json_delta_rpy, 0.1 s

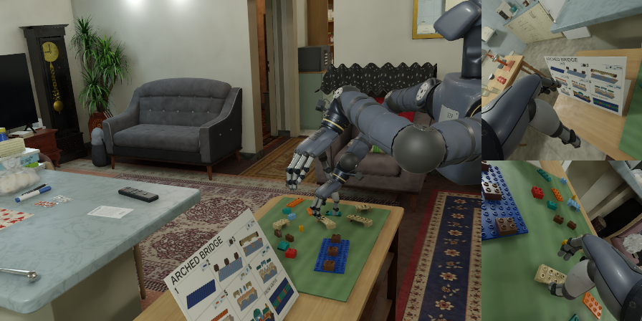R 427 -370 60, 3 2 -100, 92 38 4, 53, tips 15 13 124, 23 81 125, 6 80 125, -10 40 66, -21 39 59. L 532 161 395, 0 0 -100, -91 -42 0, 96, tips 15 12 123, 21 -106 124, 4 -106 125, -13 -107 122, -28 -104 102. Base. Camera 628 1285 792, 7 -96 -29, -100 -5 -6

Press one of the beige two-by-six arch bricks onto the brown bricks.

{"right": {"position": {"x": 1.1, "y": -4.8, "z": -1.6}, "rotation": {"roll": -0.1, "pitch": -0.4, "yaw": 1.5}}}
